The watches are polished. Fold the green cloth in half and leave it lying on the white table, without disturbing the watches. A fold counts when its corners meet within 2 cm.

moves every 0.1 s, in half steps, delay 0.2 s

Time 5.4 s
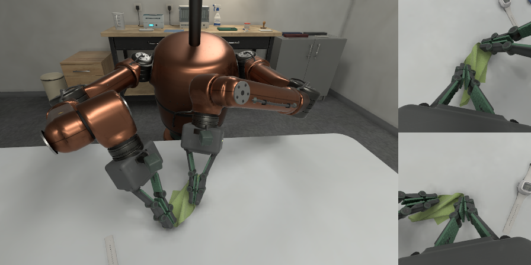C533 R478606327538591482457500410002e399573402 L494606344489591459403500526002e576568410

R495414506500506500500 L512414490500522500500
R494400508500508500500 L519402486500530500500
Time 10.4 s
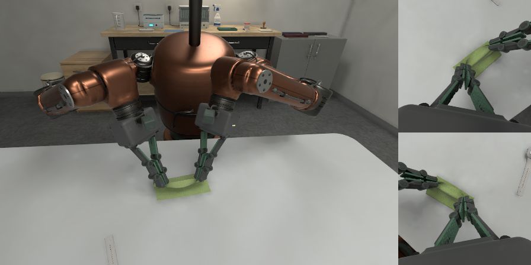C533 R472600350532593480447501415002e384570409 L499601357476592470422500563002e587569414

hold
hold
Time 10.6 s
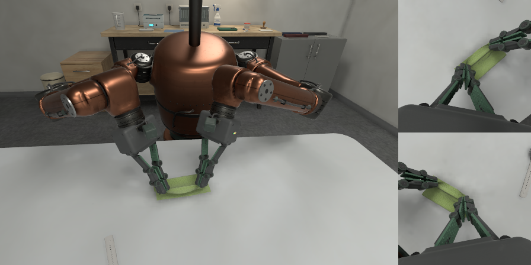C533 R472604349532593480447500415002e384572409 L499604356475592469423500563002e588571415

hold
hold
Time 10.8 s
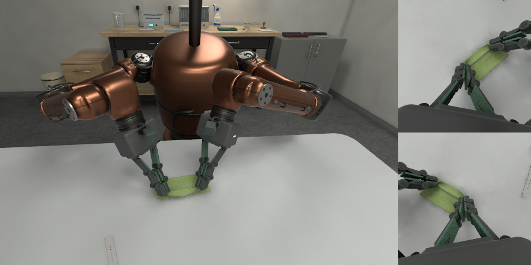C533 R472606349532592480447500415002e384573409 L499606356475592469423500563002e588572415

R500500500500502500518 L501500502500500500526
hold
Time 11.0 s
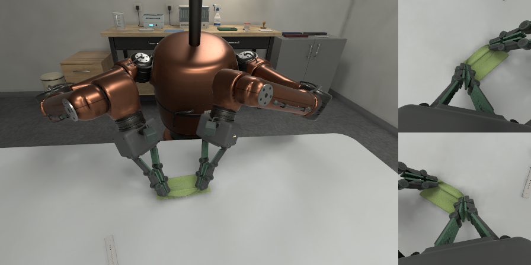C533 R472606349532592480447500415002e384574409 L499606356475592469423500563002e589572415

hold
R501498502
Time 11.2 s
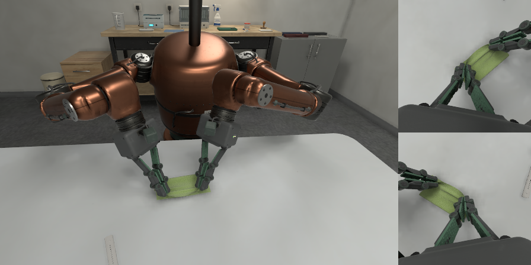C533 R472606349532592480447500415002e384574409 L499606356475592469423500563006e589572415

hold
hold
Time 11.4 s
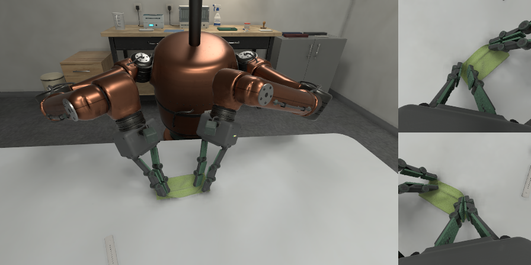C533 R472606349532592480446500416002e384574409 L499606356475592469423500563021e589572415

hold
hold
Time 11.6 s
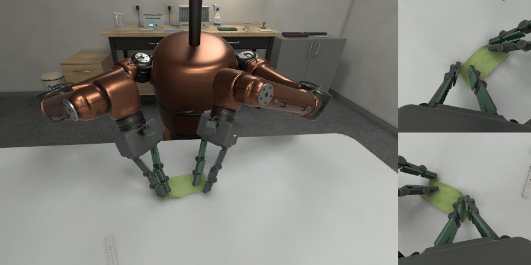C533 R472606349532592480446500416010e384574409 L499606356475592469423500563027e589572415

R500498500 L500500500
R500492500 L500494500
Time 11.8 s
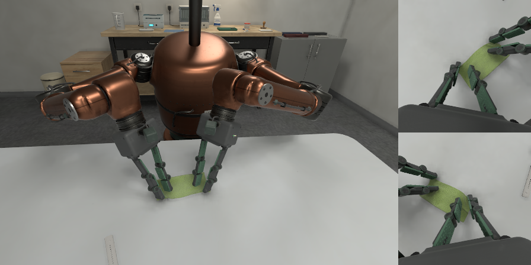C533 R472606349532592480446500416020e384574409 L499606356475592469423500563027e589572415

R498482501 L500486500
R497462503 L501464504
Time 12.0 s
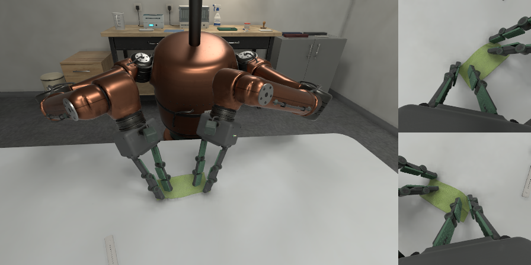C533 R472606349532592480446500416020e384574409 L499606356475592469423500563027e589572415

R490440507 L505440511
R477418515 L517416522
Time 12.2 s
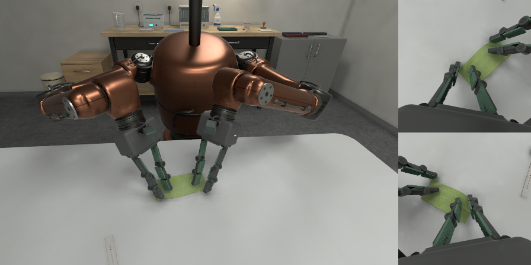C533 R472604349532592480446500416020e384573409 L499605356475592469423500563028e589572415

R465404523 L527404534
R453404531 L534402544
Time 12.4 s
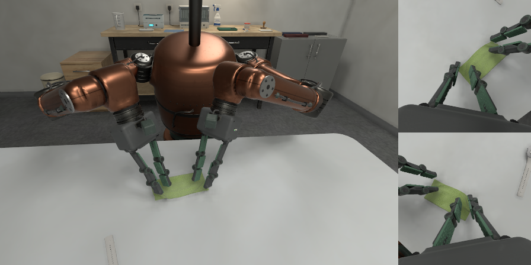C533 R472600350532592480446500416020e384571409 L500600356475592469423500563028e588570415

R448410535 L539412551
R450428534 L538426549
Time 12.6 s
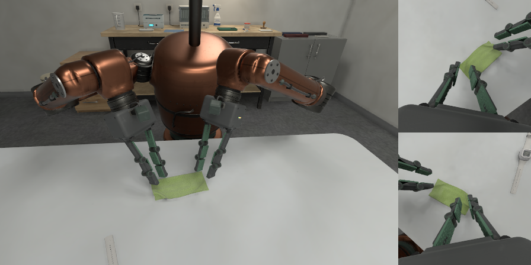C533 R469592351532592480446500416020e383568409 L502592359475592469422500563028e590566415

R454444529 L534446542502500499500
R468464520 L523464528
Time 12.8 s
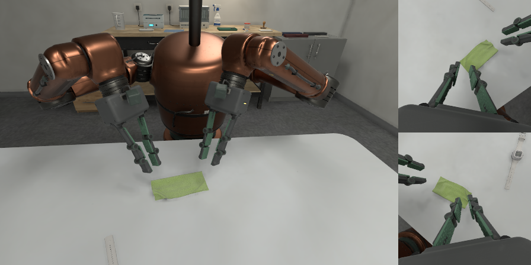C533 R465585354532592479446500416020e380564411 L505585363475592468423501563028e592563416

hold
hold
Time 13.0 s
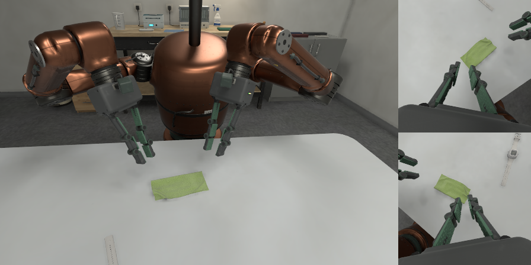C533 R461581356532592479446500416020e377562413 L508581366475592469422500563028e595560418

hold
hold
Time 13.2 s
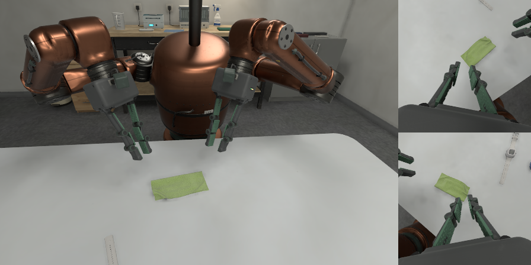C533 R460579357532592480446500416020e376561414 L509580367475592469423500563028e596559419

hold
hold
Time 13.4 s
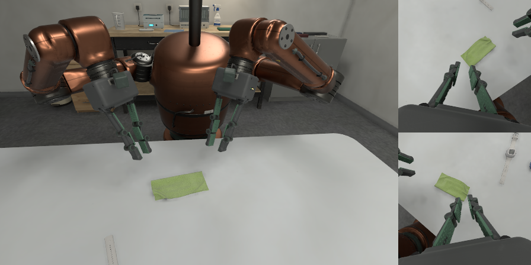C533 R460579357532592480446500416020e376561414 L509580367475592469423500563028e596559419

hold
hold
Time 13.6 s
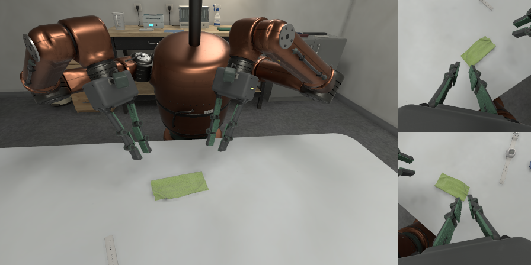C533 R460579357532592480446500416020e376561414 L509580367475592469423500563028e596559419

hold
hold
